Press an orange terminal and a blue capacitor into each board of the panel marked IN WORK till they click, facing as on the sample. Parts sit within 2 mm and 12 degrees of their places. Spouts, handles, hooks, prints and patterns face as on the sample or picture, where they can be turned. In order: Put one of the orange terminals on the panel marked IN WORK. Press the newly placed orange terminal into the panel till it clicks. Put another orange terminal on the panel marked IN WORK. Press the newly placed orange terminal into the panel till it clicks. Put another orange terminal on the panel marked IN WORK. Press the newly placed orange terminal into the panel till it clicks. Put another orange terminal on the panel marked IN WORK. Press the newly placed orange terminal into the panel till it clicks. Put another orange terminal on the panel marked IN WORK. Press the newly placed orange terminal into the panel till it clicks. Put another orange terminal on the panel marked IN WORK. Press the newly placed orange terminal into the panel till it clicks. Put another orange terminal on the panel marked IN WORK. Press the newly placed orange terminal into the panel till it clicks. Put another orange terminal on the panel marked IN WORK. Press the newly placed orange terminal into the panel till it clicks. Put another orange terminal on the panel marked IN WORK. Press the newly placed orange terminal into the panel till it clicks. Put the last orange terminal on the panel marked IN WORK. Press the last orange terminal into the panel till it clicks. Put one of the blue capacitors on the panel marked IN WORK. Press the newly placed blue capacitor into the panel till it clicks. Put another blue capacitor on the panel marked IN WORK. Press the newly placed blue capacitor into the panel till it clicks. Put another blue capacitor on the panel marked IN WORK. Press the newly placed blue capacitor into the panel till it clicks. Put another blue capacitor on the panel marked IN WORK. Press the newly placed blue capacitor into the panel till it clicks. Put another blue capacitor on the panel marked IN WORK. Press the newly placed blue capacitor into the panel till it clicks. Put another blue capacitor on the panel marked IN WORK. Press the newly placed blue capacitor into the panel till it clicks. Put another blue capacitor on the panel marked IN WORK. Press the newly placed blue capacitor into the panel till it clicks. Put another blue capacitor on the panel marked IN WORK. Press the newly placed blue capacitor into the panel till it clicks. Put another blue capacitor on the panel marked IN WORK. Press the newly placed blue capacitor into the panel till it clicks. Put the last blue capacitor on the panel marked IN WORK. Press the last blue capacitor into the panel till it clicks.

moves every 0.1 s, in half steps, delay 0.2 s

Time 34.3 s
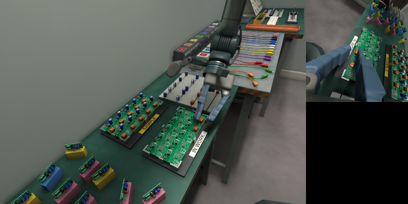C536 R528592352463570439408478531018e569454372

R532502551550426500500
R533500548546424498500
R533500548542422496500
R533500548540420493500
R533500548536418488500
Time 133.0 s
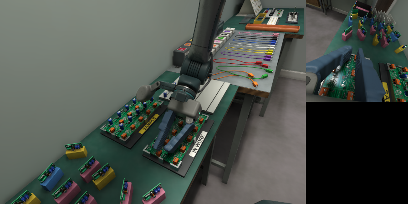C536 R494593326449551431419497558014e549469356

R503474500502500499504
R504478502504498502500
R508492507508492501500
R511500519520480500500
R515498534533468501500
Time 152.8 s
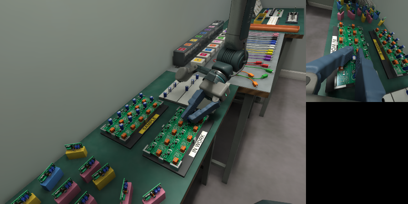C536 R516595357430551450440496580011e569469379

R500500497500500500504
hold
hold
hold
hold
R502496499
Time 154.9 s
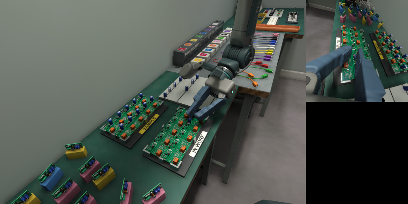C536 R520592357429549449440495580015e572467381

R499502496
hold
hold
R500490497
R502482499502500499503
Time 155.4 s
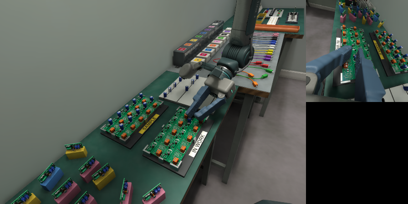C536 R520592357430551450440496580015e572465380

R501482504502498499500
R503494515
R502498543500494500500
R504498569500490500500
R505496588500488500500
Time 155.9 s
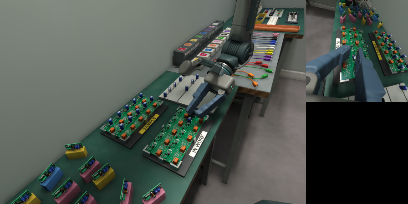C536 R520590361432552448438497578018e574463381

R506498592502488499500
R504498596502486499500
R505498598501486502500
R505500598501488502500
R506500595500488500500
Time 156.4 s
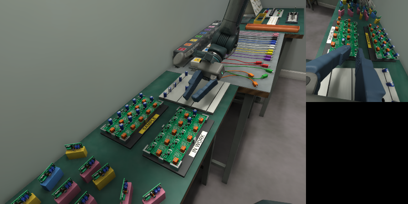C536 R522589382439552441429497571018e582470389

R503502588500488500500
R504506576501490502500
R502510550501494502500
R500510527
R499508508
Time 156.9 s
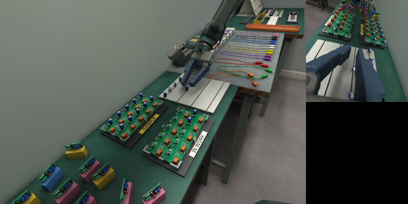C536 R524591406446552434422497562018e586485394

R500506500
hold
hold
hold
hold
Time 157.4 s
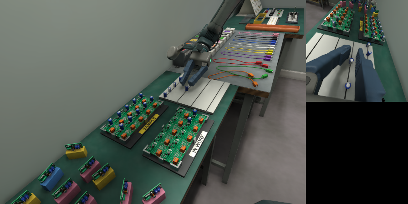C536 R524593408445552434422497562018e587488395

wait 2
R500510497500496500500
R501522494500494500500
R504524492500494500500
R505512494
R505504494
R502500496
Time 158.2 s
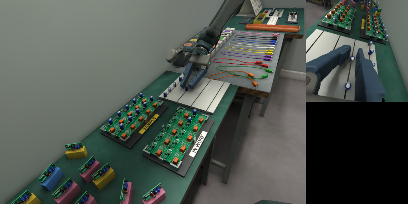C536 R524597407448551432419497559018e586493395

hold
R500498497500500500482
hold
hold
hold
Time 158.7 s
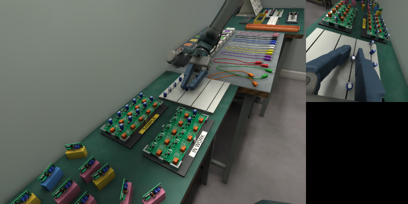C536 R524597407448551432419497559012e586493395

R500494497
R500480497
R499466496
R498456491500502500500
R496454481
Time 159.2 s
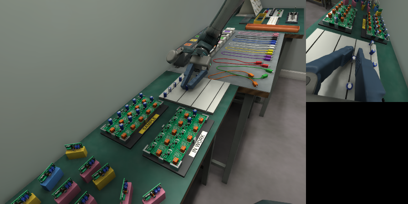C536 R524595407448551432420497559011e586490395

R492464456502506499500
R486476431502508499500
R482488411502510499500
R480494405500512500500
R482496401500514500500
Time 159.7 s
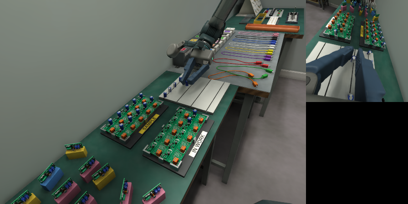C536 R522587397444552435423496564011e583474390

R482496401500512500500
R481496400499512498500
R480498403499512498500
R480498403500512500500
R481498404498512501500
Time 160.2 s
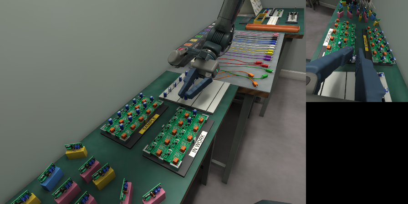C536 R515587370436553444432497574011e574463381

R482502409498512501500
R486508421498510501500
R491516444498506501500
R495518469498504501500
R499514488
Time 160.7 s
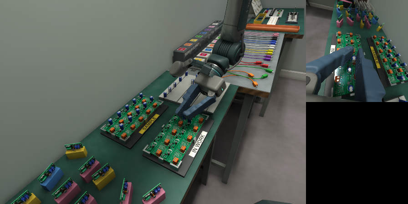C536 R511589350431552450440497580011e564462372

R502510496
R502506499
hold
hold
hold
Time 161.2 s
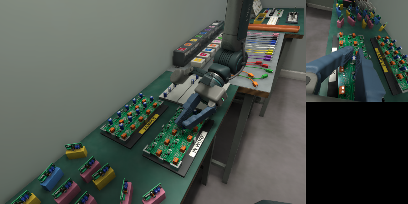C536 R510592347430551450441497581011e563465371

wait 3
R502504499500498500500
R499510498500496500500
R499514498
R500514500
hold
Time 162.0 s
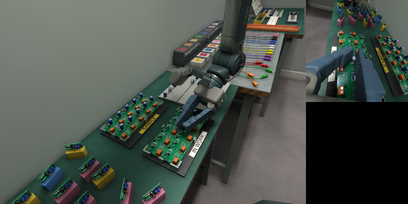C536 R509595347431551449439497579011e562467372

R502500499
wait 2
R502498499500500500510
R502498499501500502504
hold
R502498499500500500500
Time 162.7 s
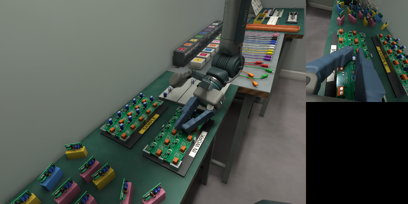C536 R510595347431551449439497579011e562468372

hold
R500496500
R500490500
R500478500
R504472499
